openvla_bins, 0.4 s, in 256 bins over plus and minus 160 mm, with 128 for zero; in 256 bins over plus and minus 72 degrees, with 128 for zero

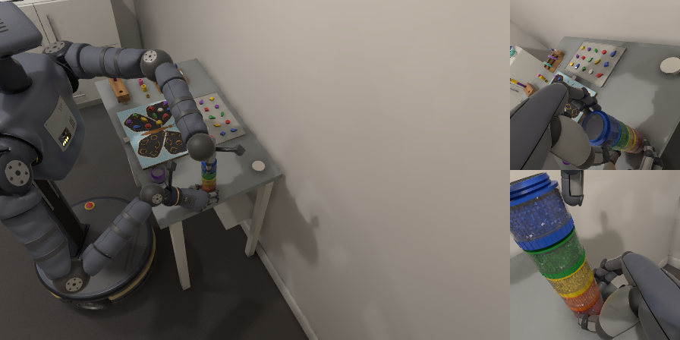R -167 72 1181, 23 -16 96, 91 37 -16, 40, tips 15 17 124, 24 73 125, 6 71 126, -10 43 56, -22 42 51. L -149 -26 1074, -11 59 80, 3 80 -60, 49, tips 15 -15 124, 24 -79 126, 6 -78 125, -10 -40 66, -21 -39 60. Base. Camera 1021, 11 -60 -79

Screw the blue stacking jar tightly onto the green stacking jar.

128 128 128 128 128 127 67 128 128 128 128 128 128 128 128 128 128 128 128 128 128 128 128 129 128 128 129 129 77 129 110 124 127 138 127 128 136 126 128 128 127 128 127 126 128 128 128
